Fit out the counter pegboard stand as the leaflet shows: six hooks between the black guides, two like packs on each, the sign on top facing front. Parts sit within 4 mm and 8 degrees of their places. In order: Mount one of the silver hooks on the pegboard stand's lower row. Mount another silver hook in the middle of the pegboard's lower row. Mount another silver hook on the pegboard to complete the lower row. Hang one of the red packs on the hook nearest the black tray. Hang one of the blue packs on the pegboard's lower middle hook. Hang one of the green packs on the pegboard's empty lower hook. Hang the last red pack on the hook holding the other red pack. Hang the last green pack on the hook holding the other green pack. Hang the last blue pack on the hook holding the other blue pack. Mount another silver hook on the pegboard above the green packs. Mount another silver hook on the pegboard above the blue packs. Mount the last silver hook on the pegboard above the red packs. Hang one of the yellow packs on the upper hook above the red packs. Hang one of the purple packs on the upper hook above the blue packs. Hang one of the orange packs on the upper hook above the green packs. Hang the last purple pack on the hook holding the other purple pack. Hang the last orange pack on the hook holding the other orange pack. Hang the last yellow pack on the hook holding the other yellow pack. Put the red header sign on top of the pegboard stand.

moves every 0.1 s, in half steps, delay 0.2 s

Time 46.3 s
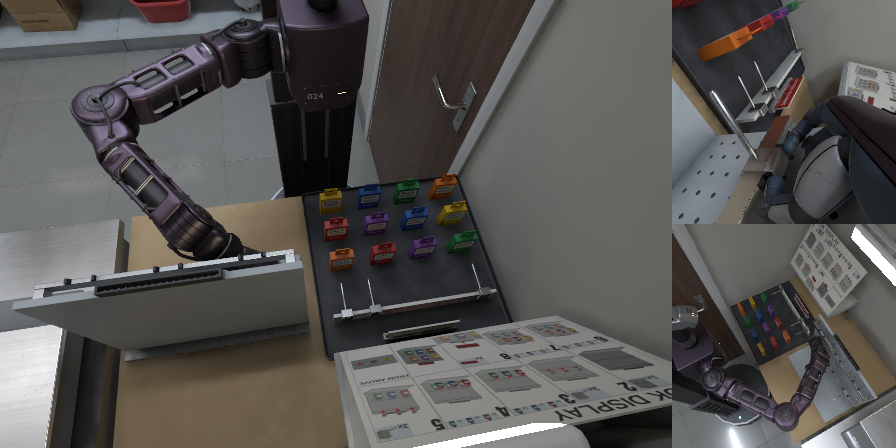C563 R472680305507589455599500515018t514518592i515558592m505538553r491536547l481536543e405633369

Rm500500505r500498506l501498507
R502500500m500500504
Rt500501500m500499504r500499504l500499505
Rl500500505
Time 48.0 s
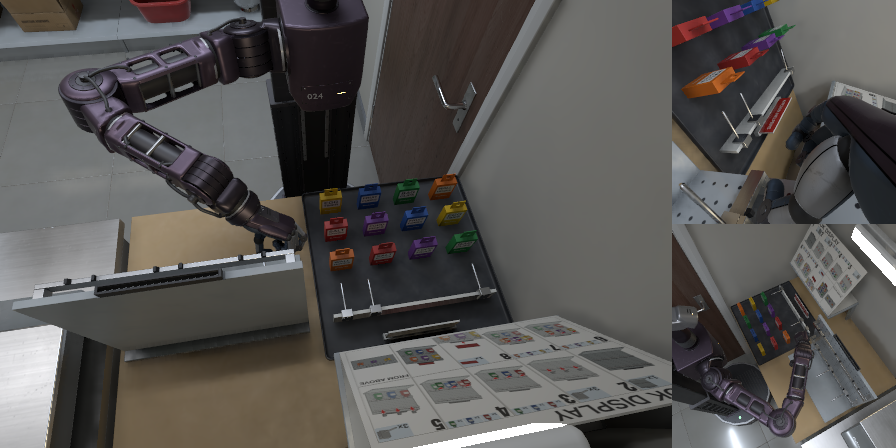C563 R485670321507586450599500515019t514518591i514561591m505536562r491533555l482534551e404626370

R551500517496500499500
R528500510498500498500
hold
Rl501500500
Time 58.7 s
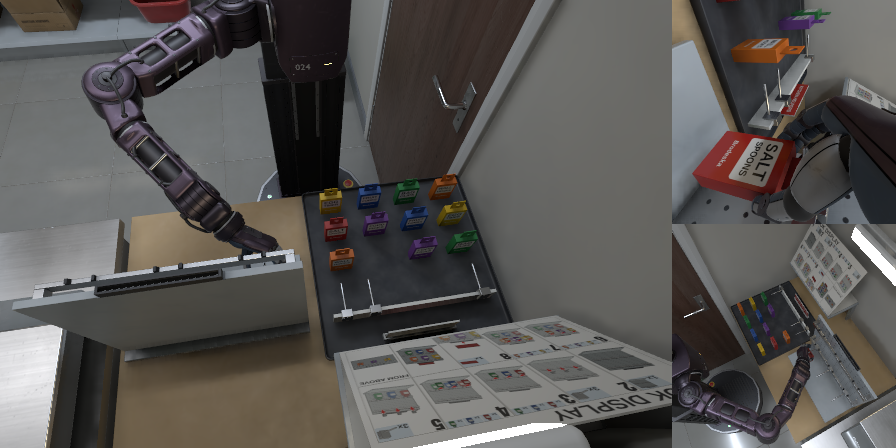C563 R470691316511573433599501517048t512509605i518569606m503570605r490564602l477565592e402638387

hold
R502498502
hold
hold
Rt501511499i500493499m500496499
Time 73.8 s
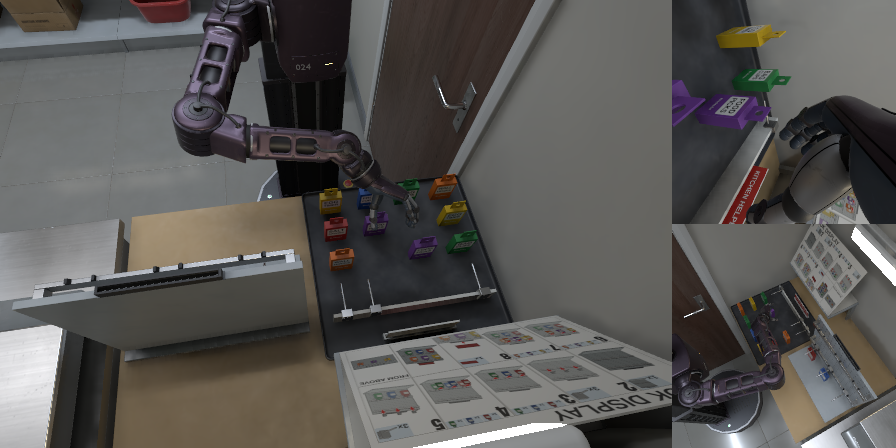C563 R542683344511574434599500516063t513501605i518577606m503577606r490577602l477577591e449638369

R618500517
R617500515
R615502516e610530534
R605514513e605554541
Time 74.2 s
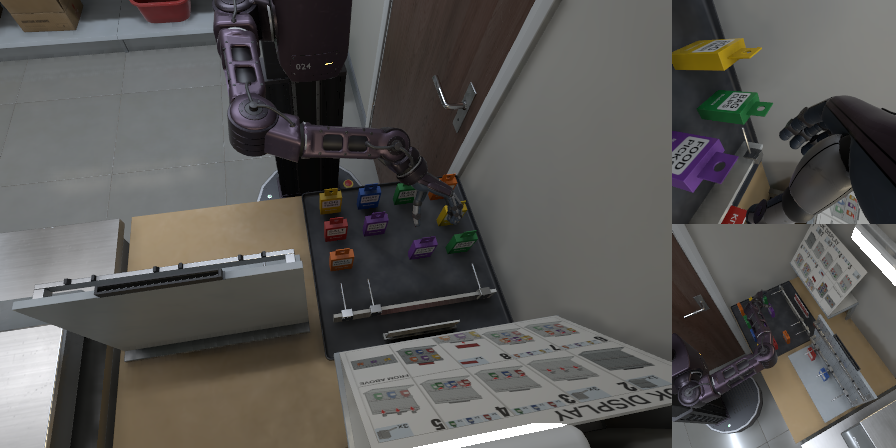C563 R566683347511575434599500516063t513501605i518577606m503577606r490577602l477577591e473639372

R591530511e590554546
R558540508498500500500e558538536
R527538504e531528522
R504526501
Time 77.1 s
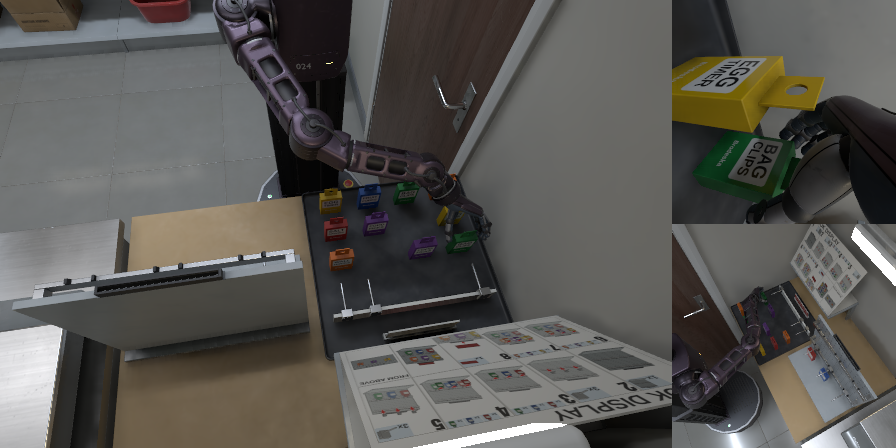C563 R584705347511574434599500517060t513503605i518575606m503575606r490576602l477576591e492659384

Rt500501500m500499500r500493500l500496499
R498498502t500509500i500494500m500495500r500495500l500498499
Rt501518498i500490499m500493499
Rt501521497i500489499m500493499r500498500l499500499
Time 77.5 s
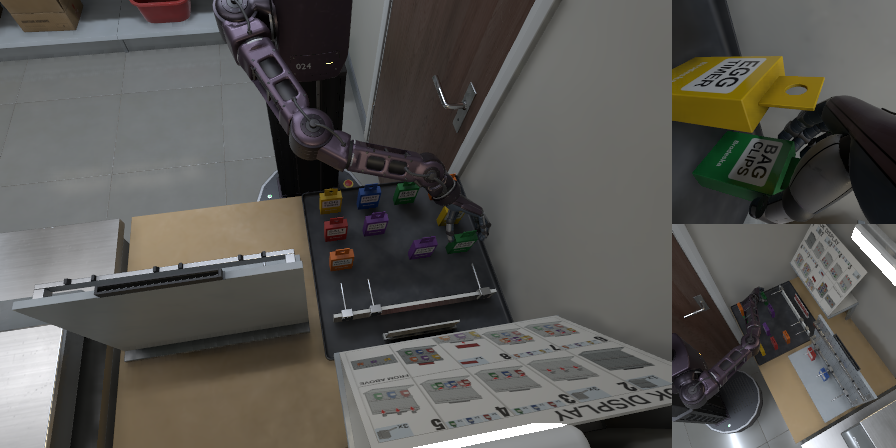C563 R584705347511574434599500517053t513507605i518572606m503572605r490570602l478569593e492659384

Rt501519497
Rt501520497i499487499m500490499r500496500l500496500
Ri499486499l500497500
hold
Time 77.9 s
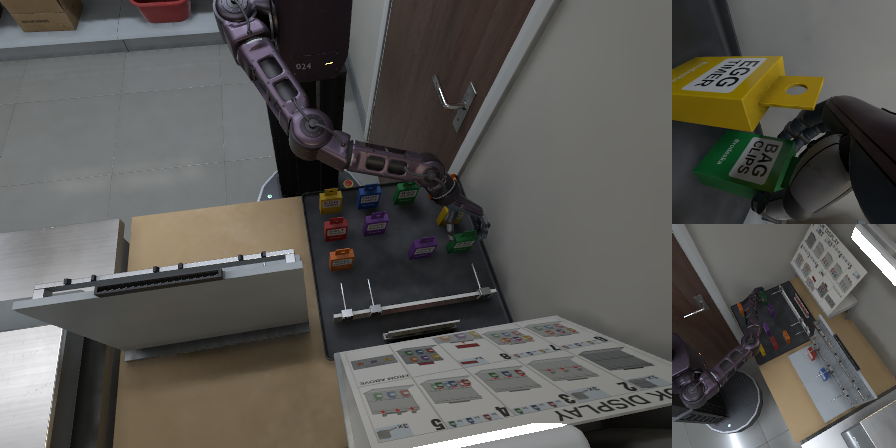C563 R584705347511574434599500516049t513510605i518571605m503571605r490567602l477568592e492659384

hold
R500478502
R500454502
R500424502
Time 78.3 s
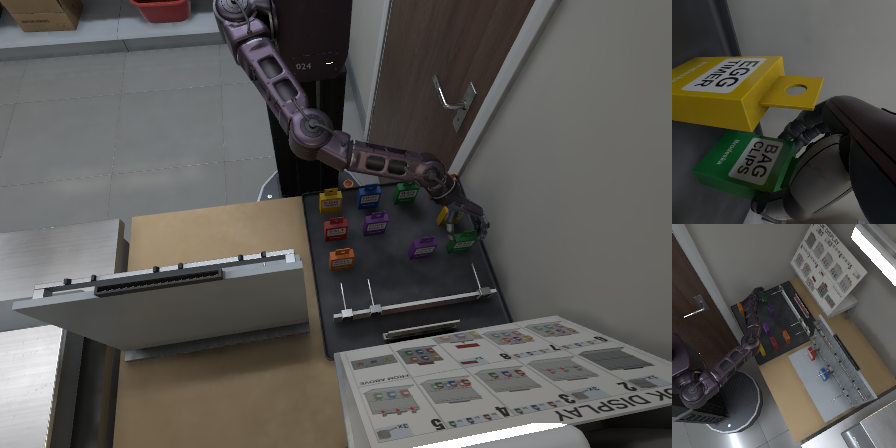C563 R584704347511574434599500516048t513510605i517570605m503570606r490564602l477565592e492659384

R498404502
R490392501t500521496
R478394499
R447422496e446452465
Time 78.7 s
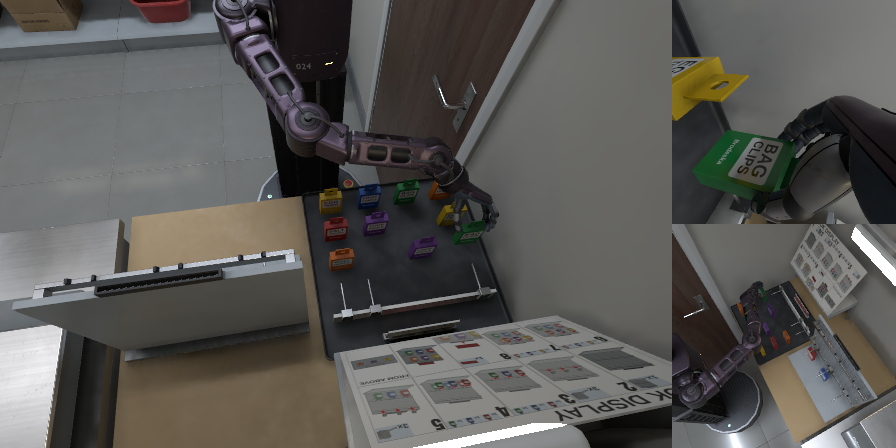C563 R584690347511574434599500517048t513510605i517570605m503570606r490564602l477565592e491653381

R416452492
R391480488
R381494487
R381500489
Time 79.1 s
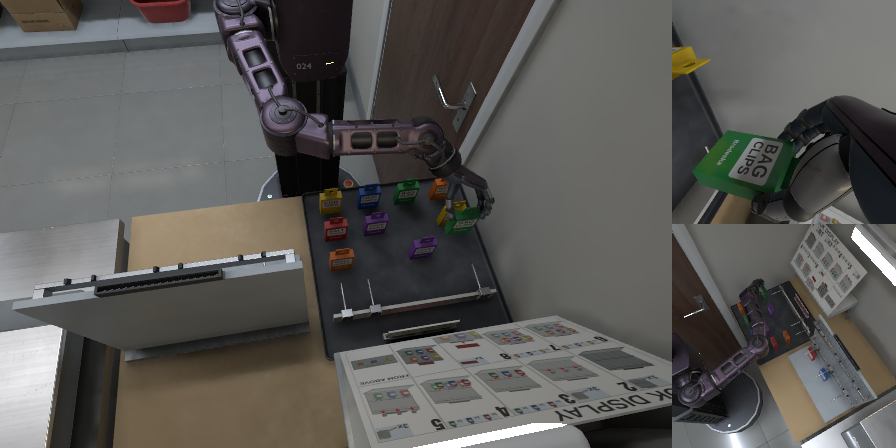C563 R569675346511574434599500517048t513509604i517570605m503570606r490564602l477565592e475643373

R379502489
R381502489
R381502487e379492501
R381502489t499520497i500488499
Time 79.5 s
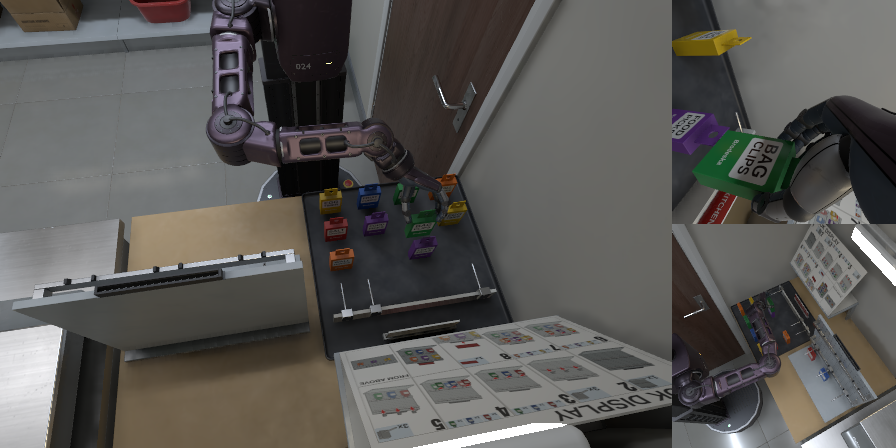C563 R545675343512574434599500517048t513510604i517570605m503570606r490564602l477565592e452645369

R381502489
R381502489
R381502487
R381502487
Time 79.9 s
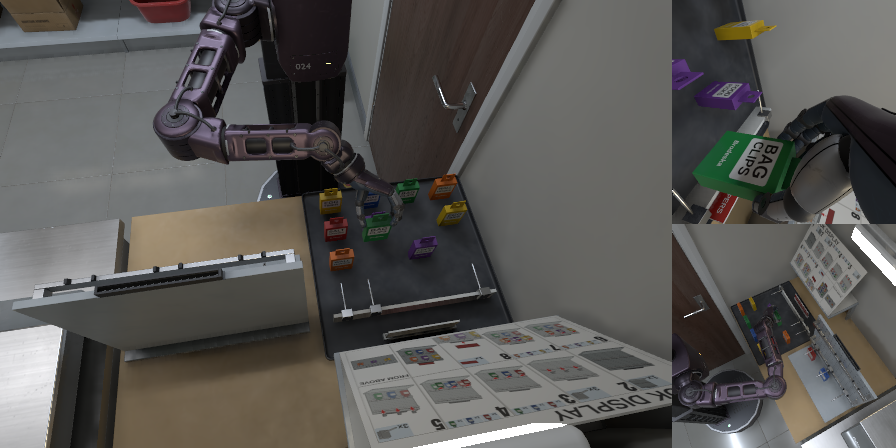C563 R522675341512574434599500517048t512509604i518570605m503570606r490564602l477565592e429643372

R381504489t501521497m501491498
R381506487
R383508485
R385510484
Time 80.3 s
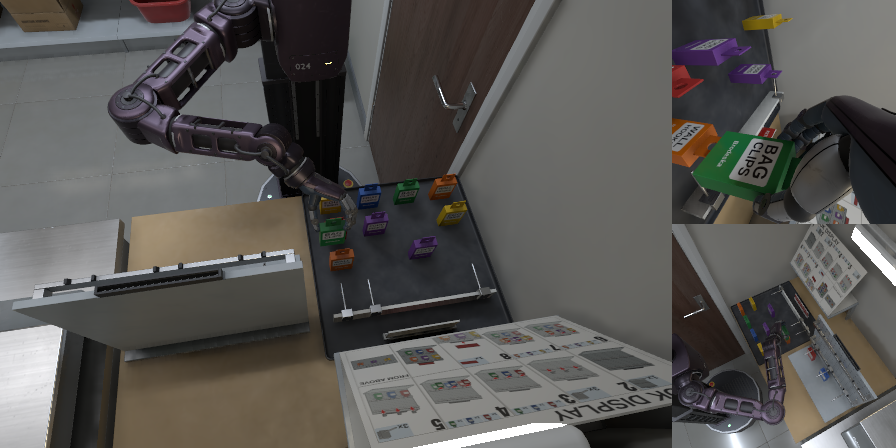C563 R498676338511574434599500517048t511509604i518570606m503570606r490564602l477565592e408642383

R384514483
R384516483
R384518481500502500500t502521497
R386520480
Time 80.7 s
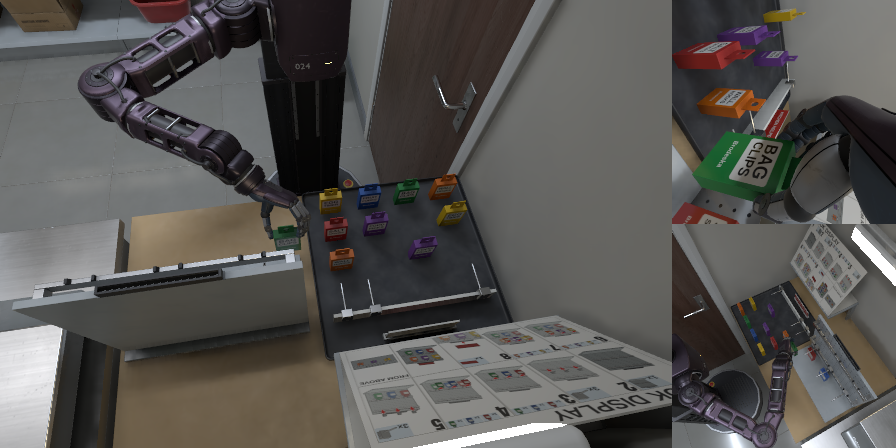C563 R474679335511574434599500517048t511509604i518570606m504570606r490564602l477565592e393641396

R388520480
R386520480
R386518480
R386518480
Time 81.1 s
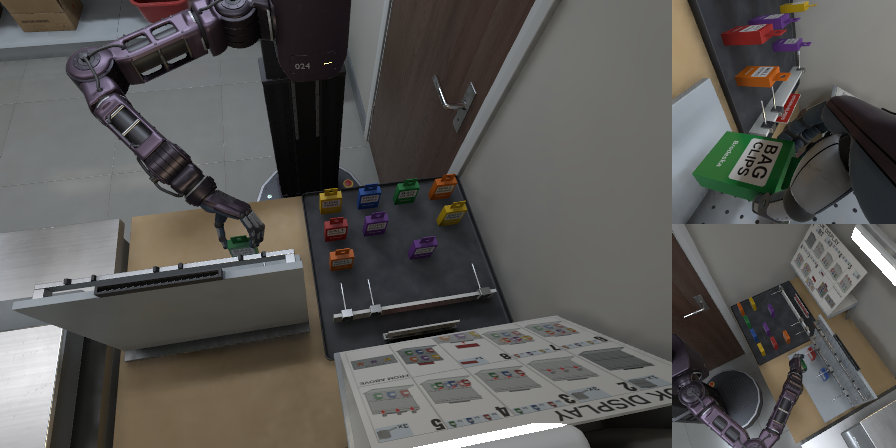C563 R451683331511574434599499516048t512509605i518570606m504570605r490564602l477565592e385642407

R384520481
R384520481e490496516
R388518480t503521497
R392516479
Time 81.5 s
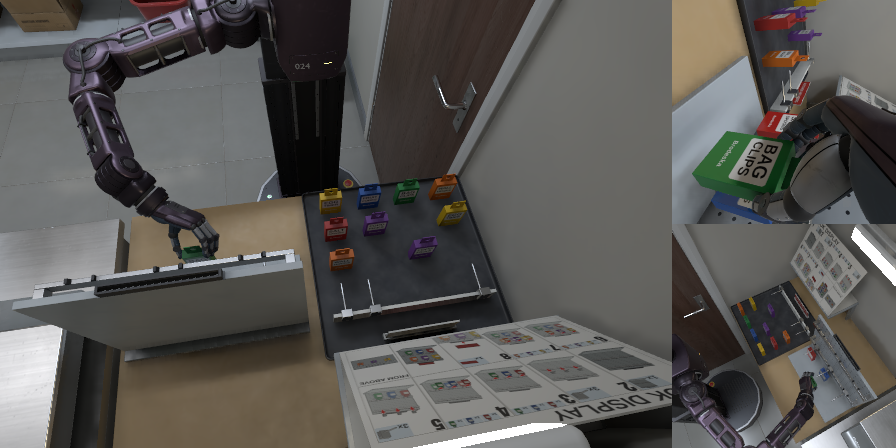C563 R428687327511574434599499516048t512509605i518570606m504570605r490564602l477565592e382643412

R402518478
R428512474
R456508474
R481502483
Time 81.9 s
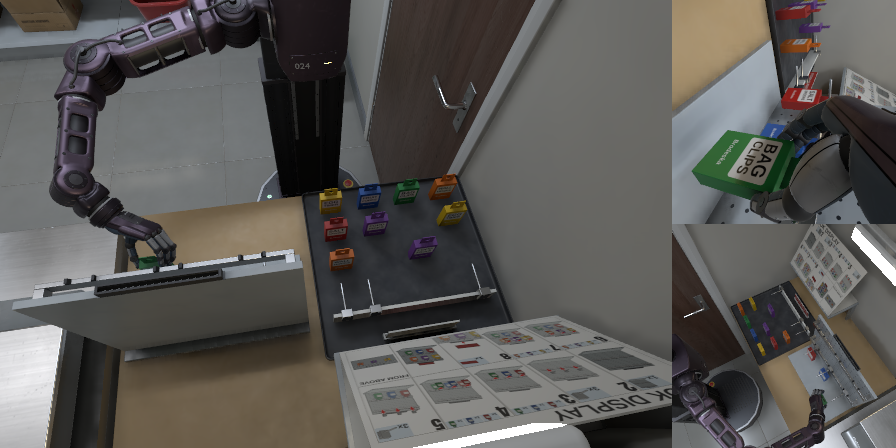C563 R410690323511574434599499516048t514509605i518570606m504570605r490564602l477565592e383643411

hold
hold
Rt500521497
hold
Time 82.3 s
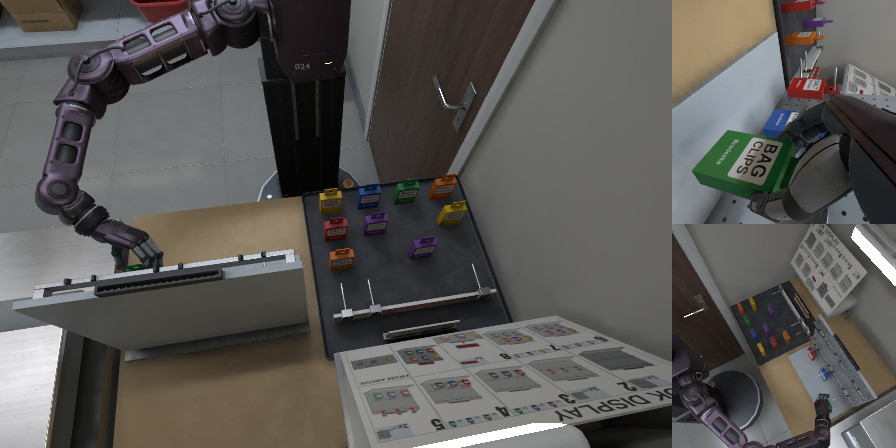C563 R406690320511574434599500516048t514509605i518570606m504570605r490564602l477565592e385645407

hold
hold
R504498501
hold
R504498499
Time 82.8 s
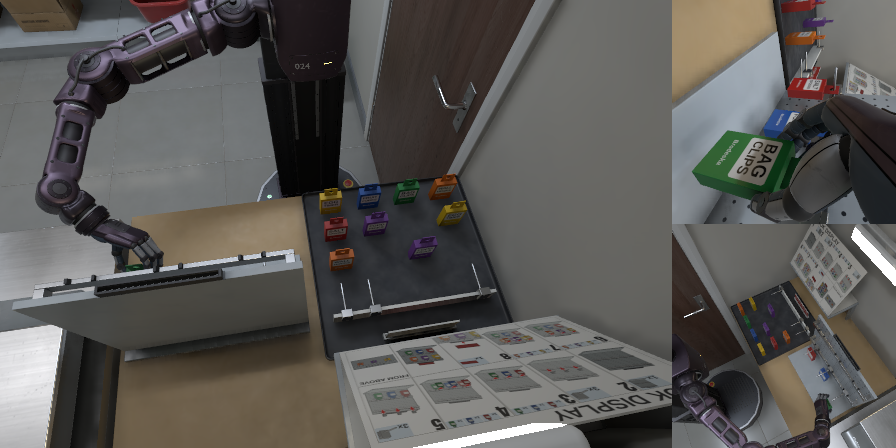C563 R406690320511574434599500516048t513509605i518570606m504570605r490564602l477565592e385645407

hold
hold
hold
R503496495498498502500
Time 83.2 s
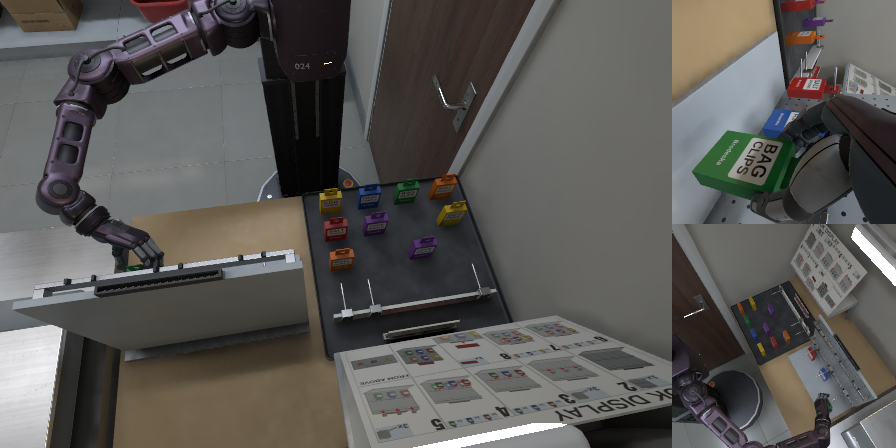C563 R406690320511574434599500516048t513509605i518570606m504570605r490564602l477565592e385645407

R504494487498496502500
R507496477
R506500473
R509500466500500502500
R509500462
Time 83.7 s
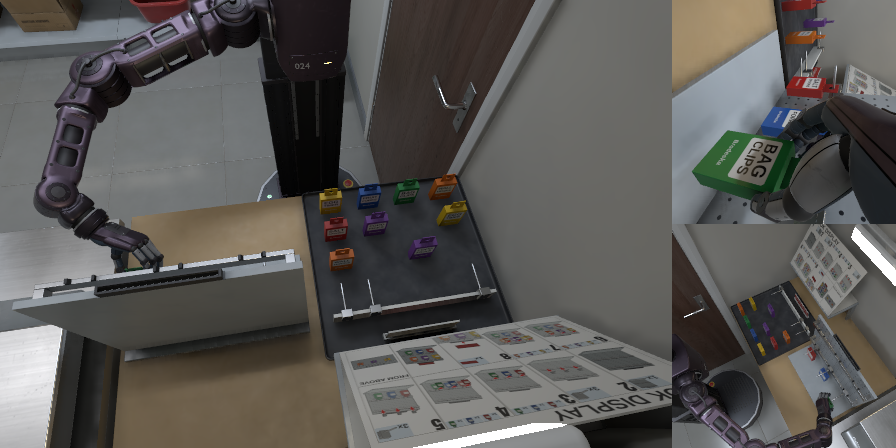C563 R406690316512574433598501518048t513509605i518570606m504570605r490564602l477565592e388646403

R510500458
R508500458t499521497
R509502464
R508504475
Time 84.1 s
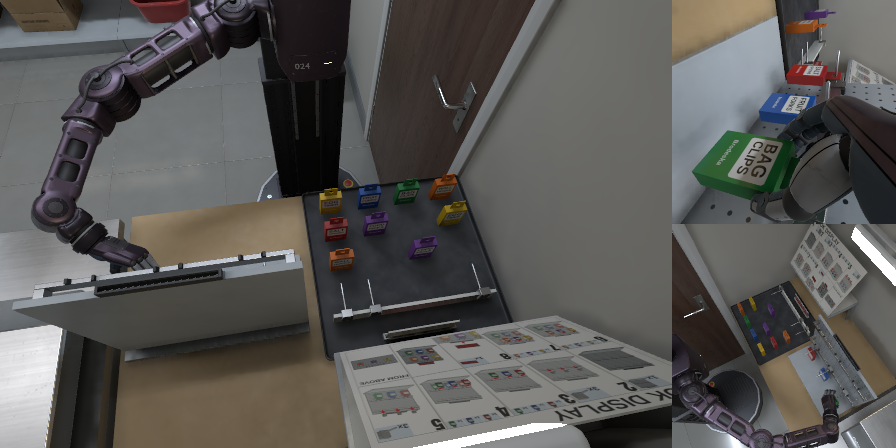C563 R408690308511574434598501518048t513509605i518570606m504570605r490564602l477565592e396648393

R506502487
hold
R500498502
hold
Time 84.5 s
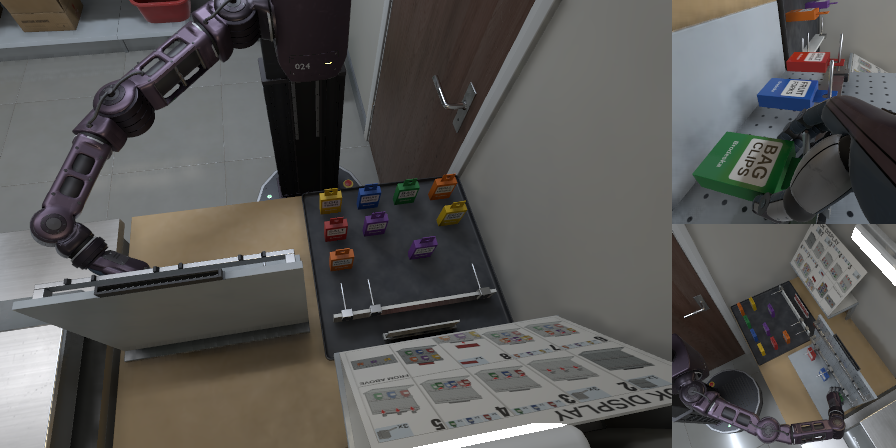C563 R409691303511574434598501518048t512509605i518570606m504570605r490564602l477565592e401648388

Rt502521497
hold
hold
hold
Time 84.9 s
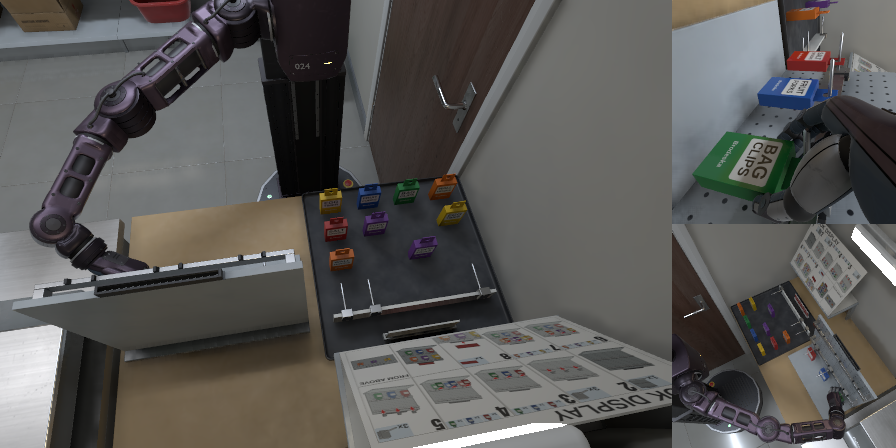C563 R408691303511574433598501518048t512509605i518570606m504570605r490564602l477565592e401648388

R503498504
hold
hold
R503498504t501516498i500491499m500494499
Rt500506500i500497500m500498500
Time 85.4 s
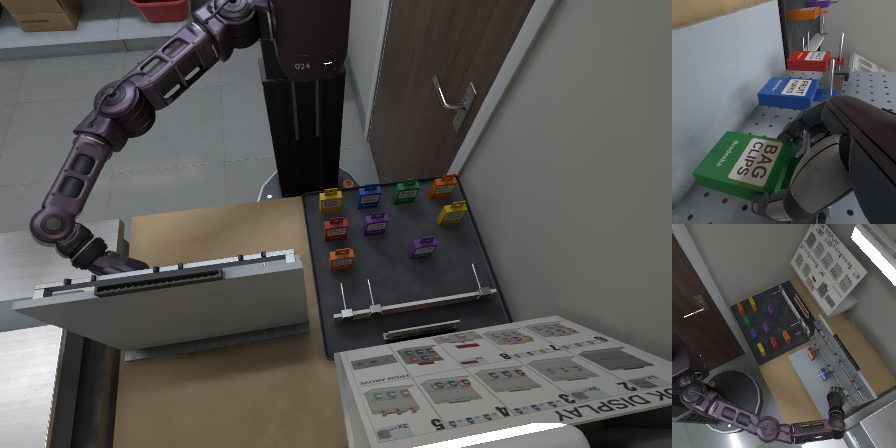C563 R408691304511574433598501518048t512509605i518570606m504570605r490564602l477565592e401648388

Rt500499500i500501500m500501500r500501500l500501500
Rt500497500i500503500m500503500r500504500l500504500
Rt500495500i500505500m500505500r500506500l500506500
Rt500493500i500507500m500507500r500513500l500512499
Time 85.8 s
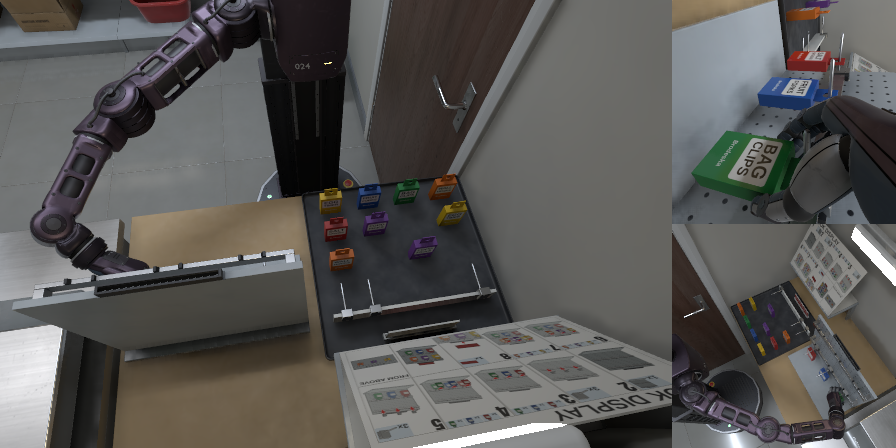C563 R408691304511574433598501518052t513507605i518572606m504572606r490565602l477567592e401648389

R503498504t500495500i500504500m500504500r500510500
Rt500498500i500501500m500501500
hold
hold
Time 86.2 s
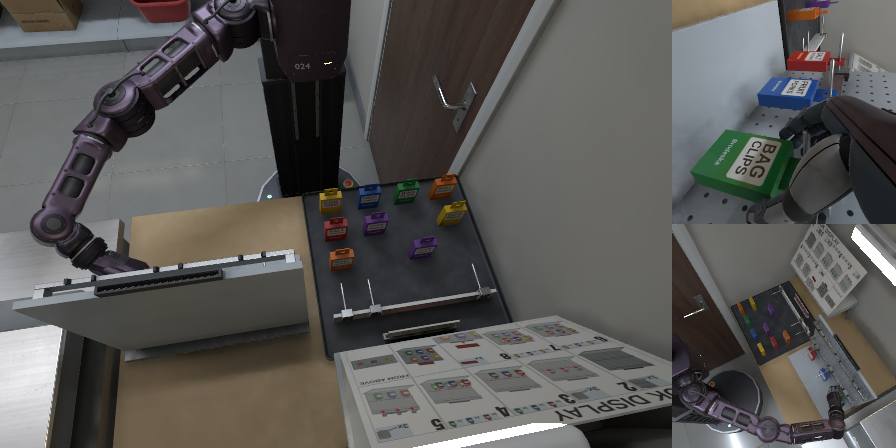C563 R408691304511574433598501518063t513501605i518577606m503577606r490577602l477579590e401648389

R499488518
R495476537e450482546
R491464560e431474571
R493462574e432476577
R500462583e436478586
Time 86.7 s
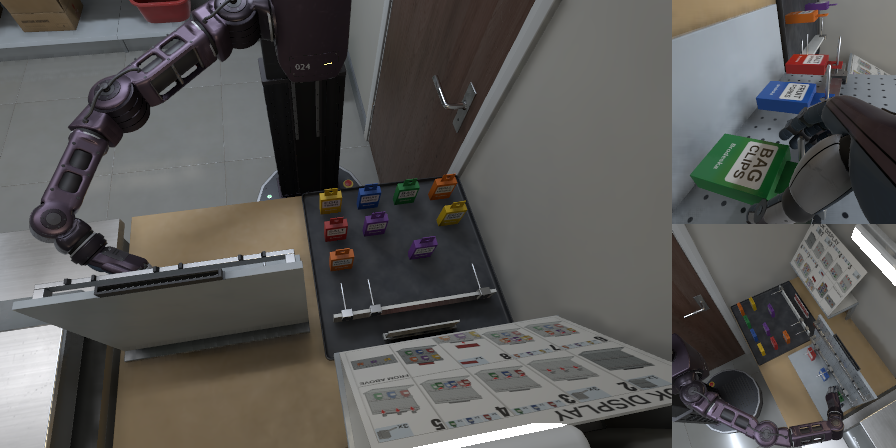C563 R408689306511574433598502518063t512502605i518577606m503577606r490577602l477579590e396647393

R514468585e444476587
R547480574
R583490557502500498500
R607498543
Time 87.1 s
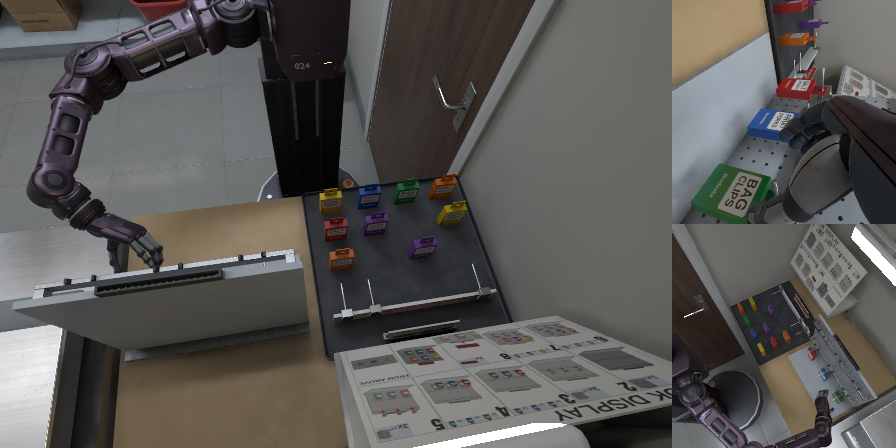C563 R408683321510574433598502517063t512502605i518577606m503577606r490577602l477579590e383642410

R615502538
R615502540
R615502540
R617502540
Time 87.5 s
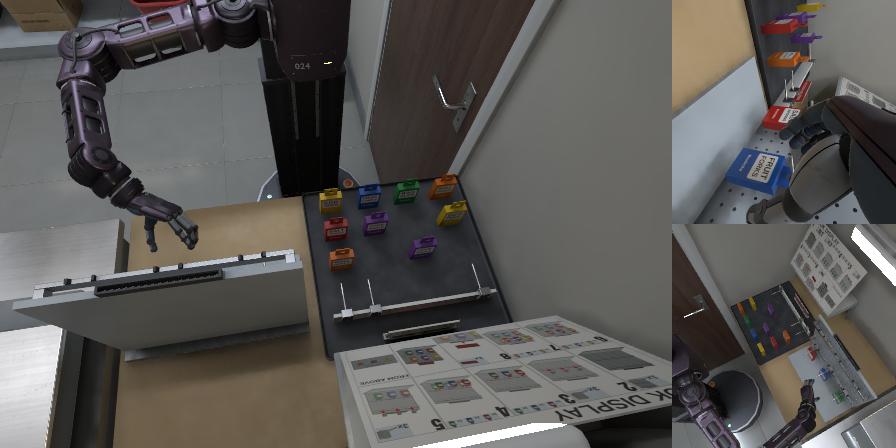C563 R429682332510574434599501517063t512502605i518577606m503577606r490577602l477579590e380641416

R617502538
R617500540500500498500
R617502540e524500454
R617502540e532500445
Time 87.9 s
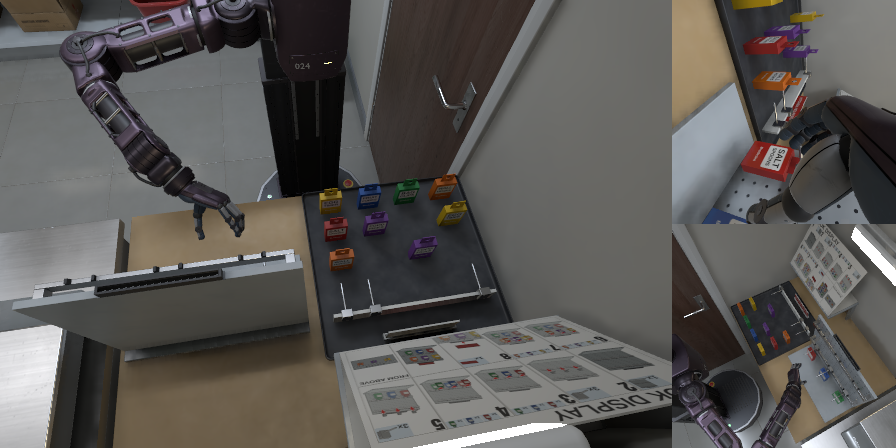C563 R451683339510574434599501517063t512502605i518577606m503577606r490577602l477579590e383642411

R617502540e541508437
R615502540
R615502540
R617502538502502500500
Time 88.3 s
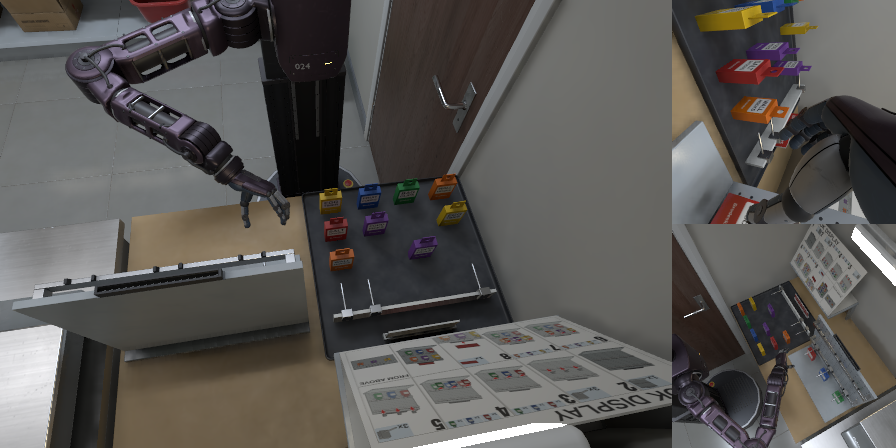C563 R474683347511574434599501517063t512502605i518577606m503577606r490577602l477579590e390643399

R617504538
R608516537
R591528531500500498500
R558538522
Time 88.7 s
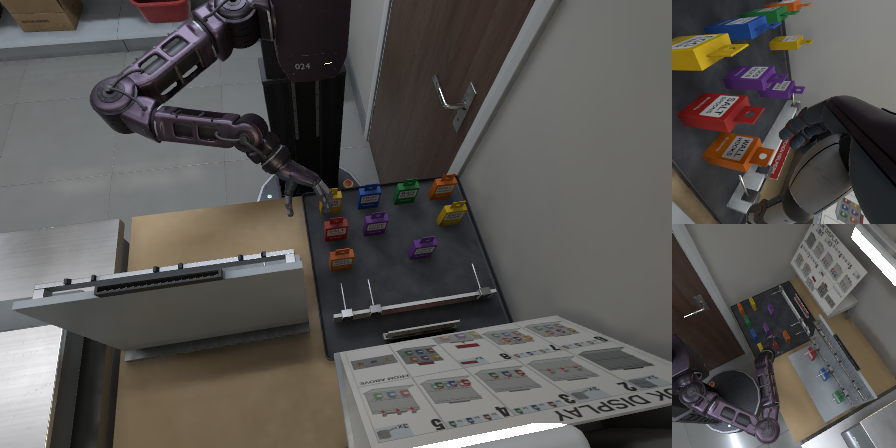C563 R496684354510575434599501516063t512502605i518577606m503577606r490577602l477579590e406650384

R526538512
R507528505
hold
hold
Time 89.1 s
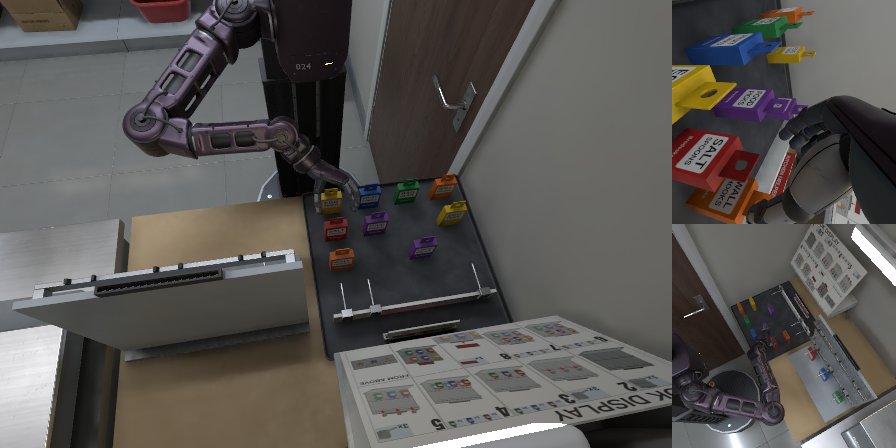C563 R507691357511575434599500516063t512502605i518577606m503577606r490577602l477579590e413657382

hold
R502516500
R501534496
R503548493
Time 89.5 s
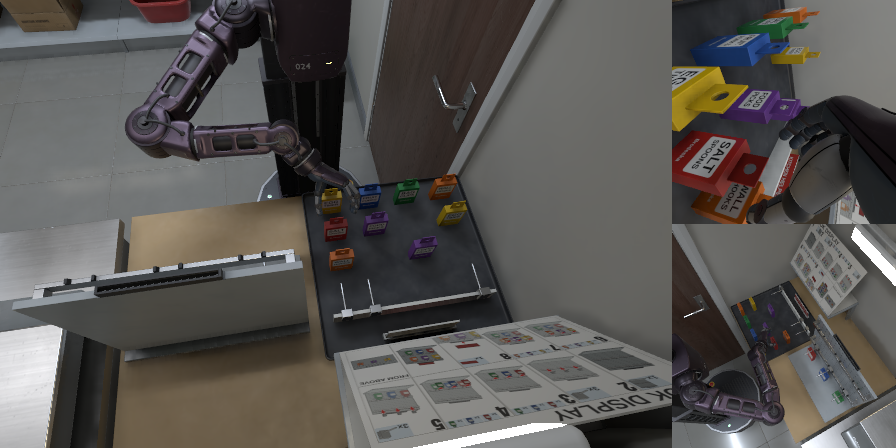C563 R507692357511574434599500516063t512502605i518577606m503577606r490577602l477579590e413657382

R503550493498500500500
R503546495
R502538498
R502522500
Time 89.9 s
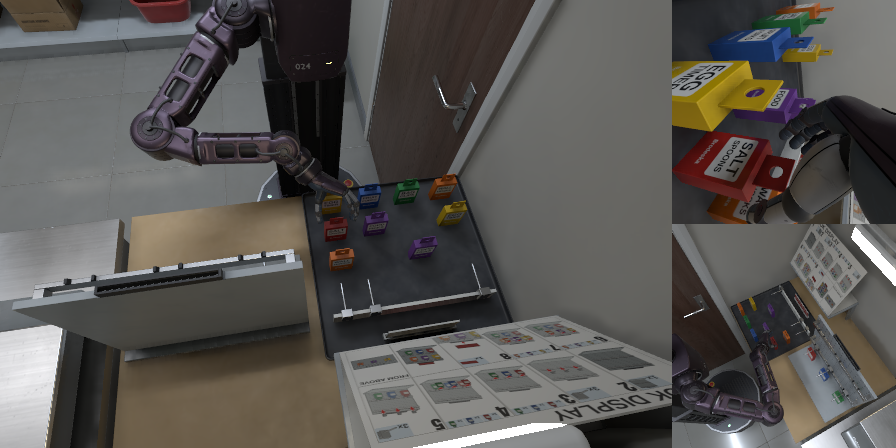C563 R507701356511574434599500516063t512502605i518577606m503577606r490577602l477579590e414663383

R502510500
hold
Rt500505500i500495500m500495500r500496500l500496501
Rt500510500i500490500
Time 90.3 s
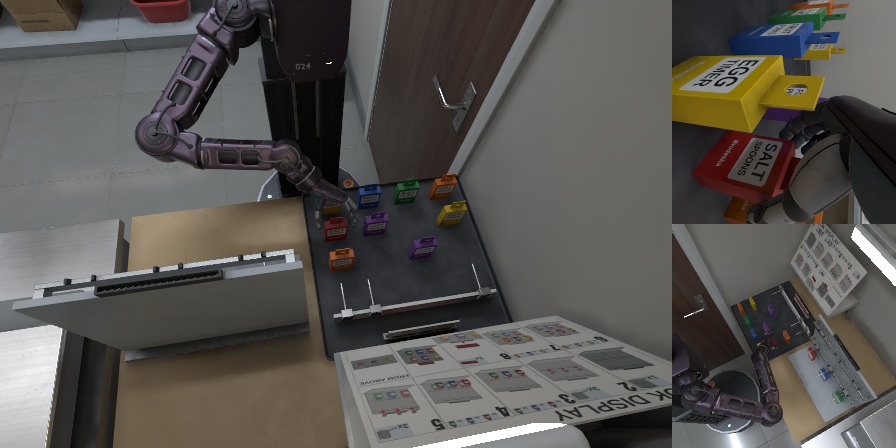C563 R507705355511574434599500516063t512502605i518577606m503577606r490577602l477579590e414665384

Ri500495500m500495500r500496500l500495501
Rt500503500i500496500m500495500r500496500l500494500
Rt500499500i499500500m500500499r500493500l500494500
Rt501508500i499495500m500498500
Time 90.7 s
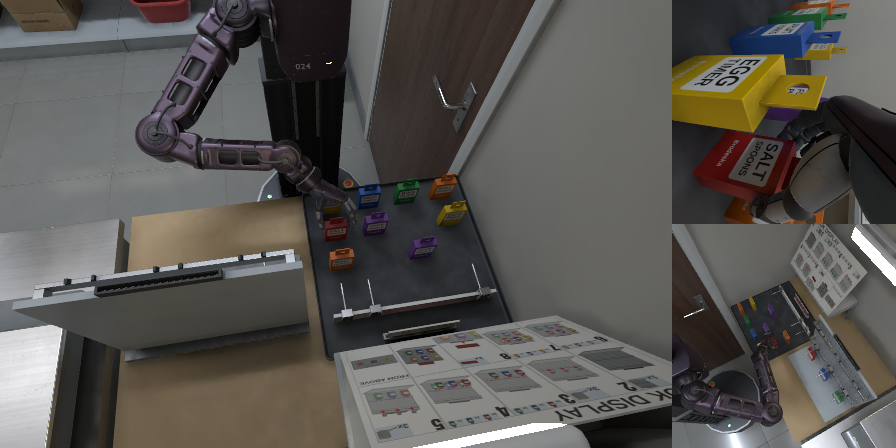C563 R507705355511574434599500516052t512508605i518571606m504572606r490573602l477573592e414665384

Rt501517498i499492499m500497499
Rt501522497i500489499m500494499
hold
Rt501520497i500486499m500491499r500498500l499498500
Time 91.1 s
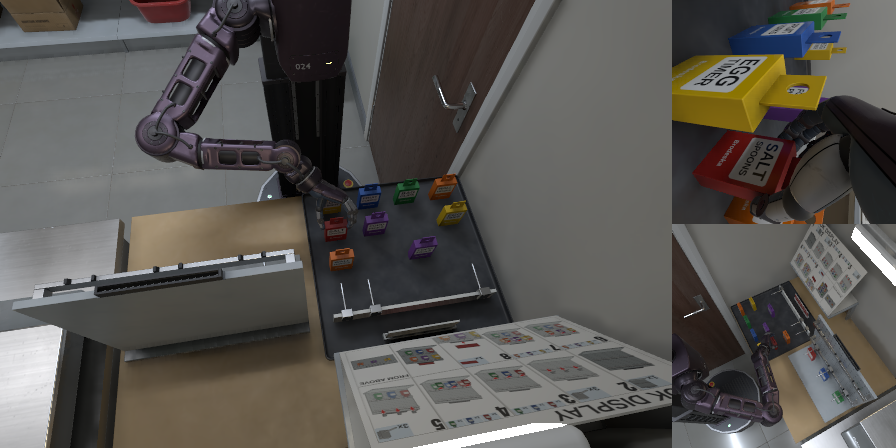C563 R507705355511574434599500516050t513508605i517571606m504571605r490567602l477568592e414665384

hold
hold
R502478502l500499500
R502456502
R502426502e496450484
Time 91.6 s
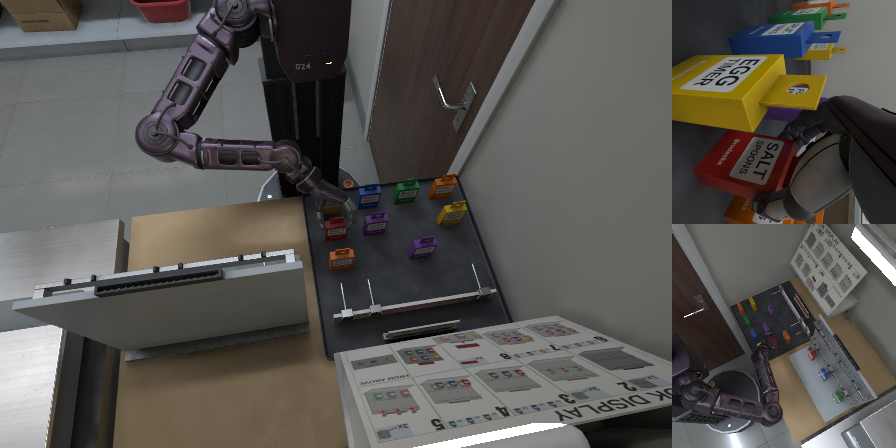C563 R507705355511574434599500516048t513510605i518570605m503571605r490565602l477566592e414665384

R500404502e497436482
R495392497e492426485
R486396490
R461420471
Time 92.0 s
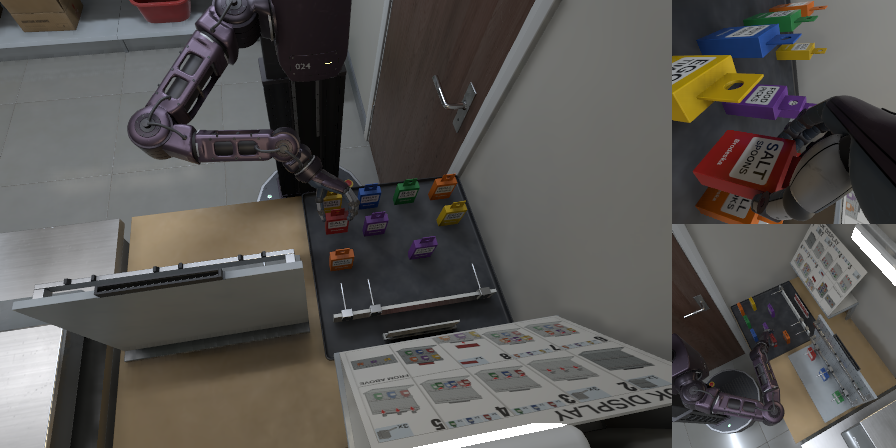C563 R507690355511574434599500516048t513510605i518570605m503571605r490565602l477566592e413653381

R437454453
R417488441t500521496
R408514441
R407536445
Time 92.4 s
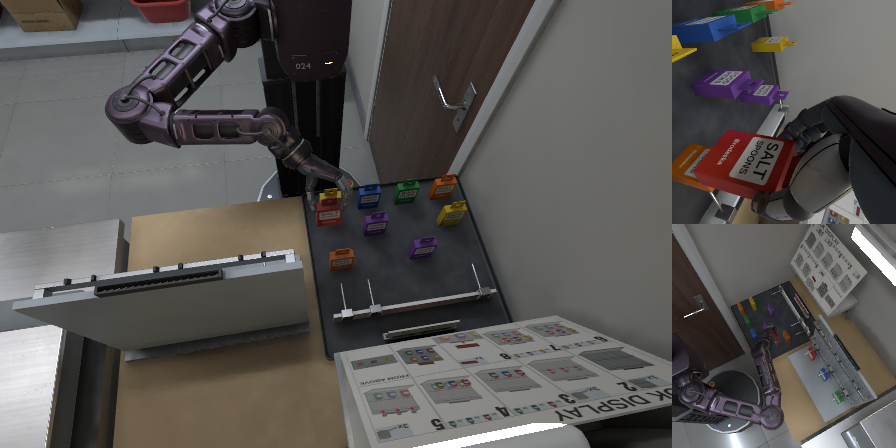C563 R498677348511574434599500516048t513510605i518570605m503571605r490565602l477566592e404644385

R408548453
R413552458
R420552461
R440536464498502500500
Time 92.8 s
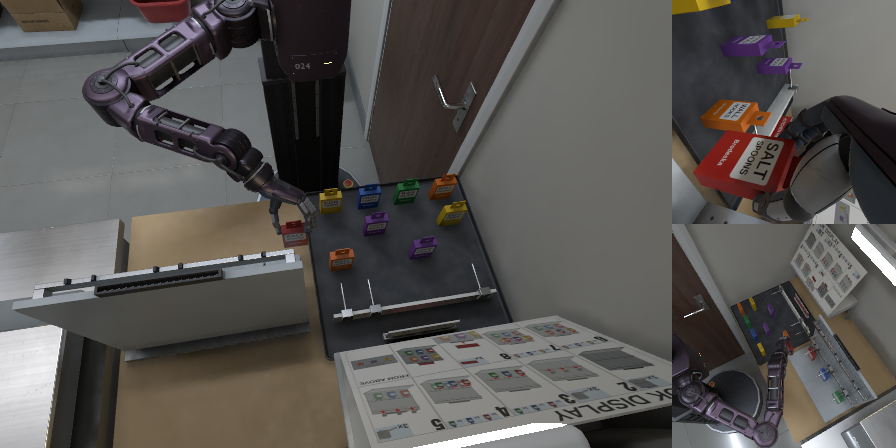C563 R482682339511574434599500516048t512510604i518570605m503571605r490565602l477566592e396644393

R463522469
R485506480
hold
hold
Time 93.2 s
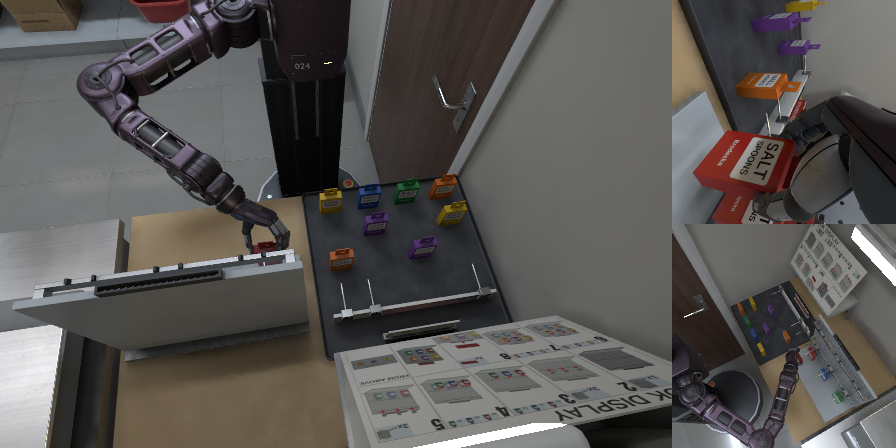C563 R468690331511574433599500515048t512510604i518570605m503571605r490565602l477566592e392646397

hold
R503500493
R504500485500498500500
R505500479
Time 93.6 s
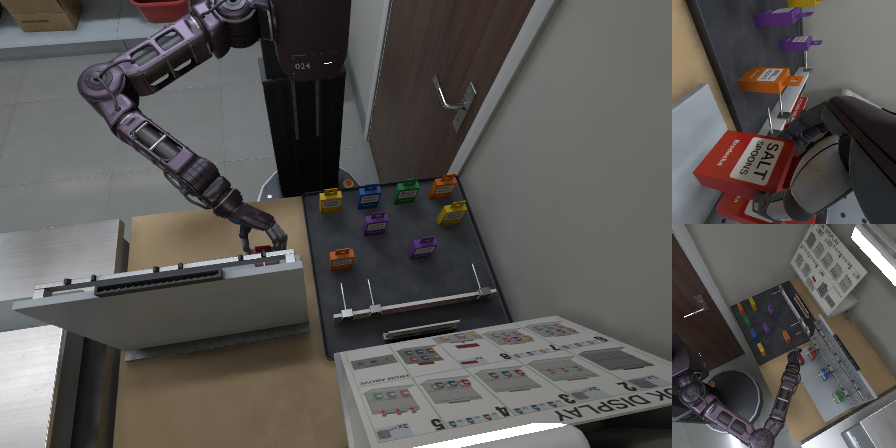C563 R468690330511574433599500515048t512510604i518570605m503571605r490565602l477566592e392646397

R504500475
R506500471
R508500469e517500481
R508502473e516500484
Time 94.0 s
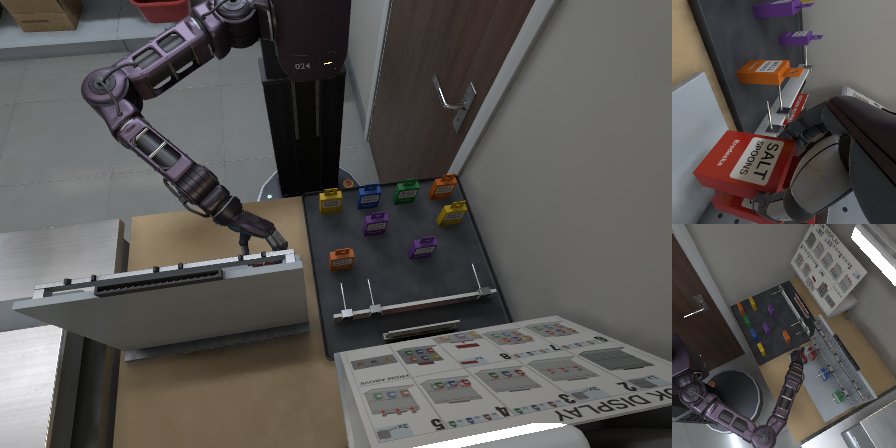C563 R468691324511574433599500516048t512510604i518570605m503571605r490565602l477566592e395647394

R507504479e514502486
R504502489
hold
hold
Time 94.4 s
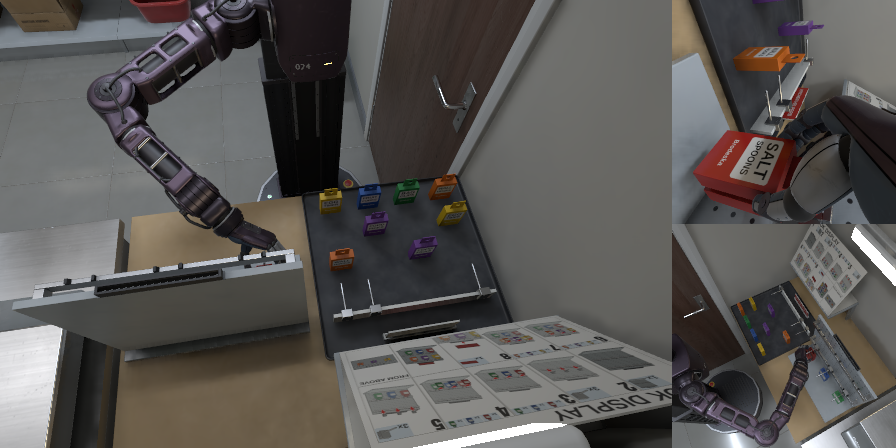C563 R469692320511574434599500516048t512510604i518570605m503571605r490565602l477566592e398647391

R502498502
hold
R502498502500500498500t501510499i500493499m500496499
Rt500499500i500499500m500499500
R500498502500500500500t500498500i500502500m500502500r500502500l500502500
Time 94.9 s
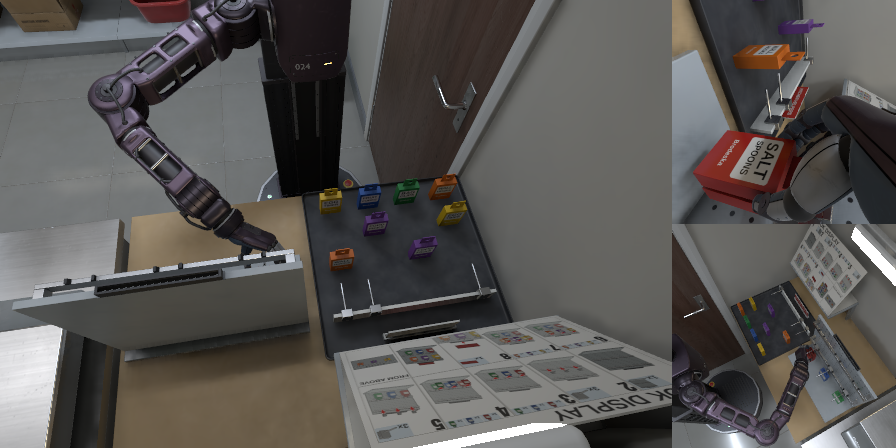C563 R470692319512574433599499516049t512510604i518570605m503571605r490565602l477566592e398647391

Rt500497500i500505500m500505500r500505500l500505500
Rt500493500i500508500m500508500r500513500l500512499
Rm500506500r500511500l500509499
Rt500496500i500502500m500501500
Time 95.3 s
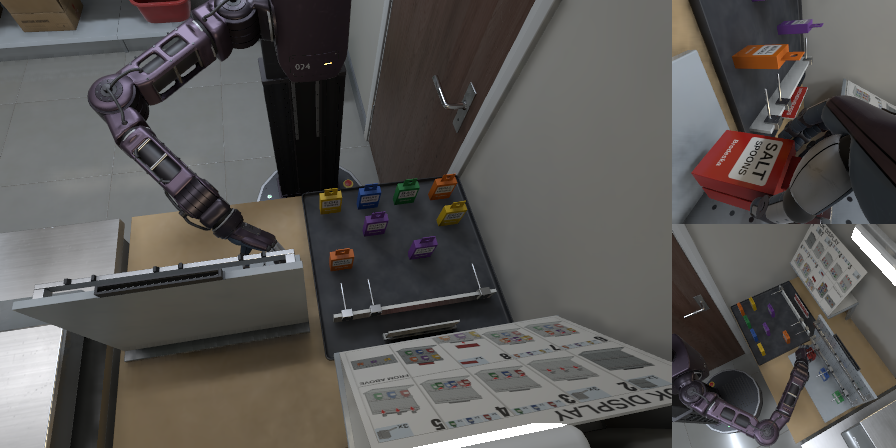C563 R469691319512574433599499516058t512505604i518575605m503575605r490570603l477572592e398647391

Ri500499500
Ri500498500
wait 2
R499488518t501501500
R495476537
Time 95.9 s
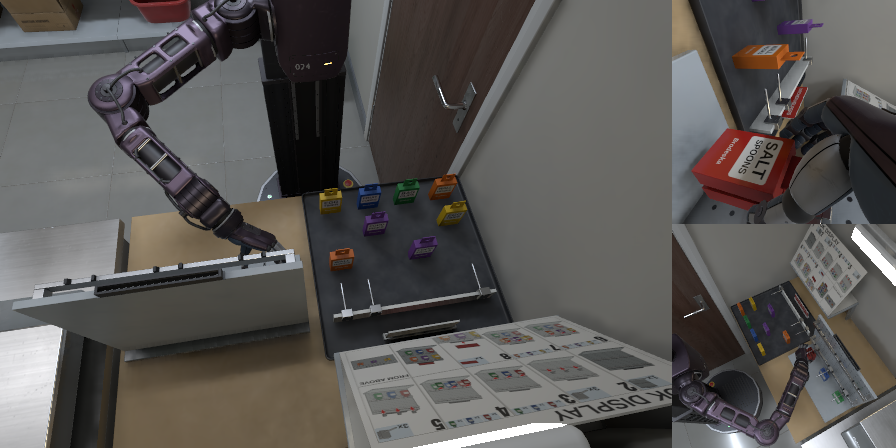C563 R469691319512574433599499516063t512501604i518577605m503577605r490577602l477577591e398647391

R494464555
R495458565
R512460569
R536470569
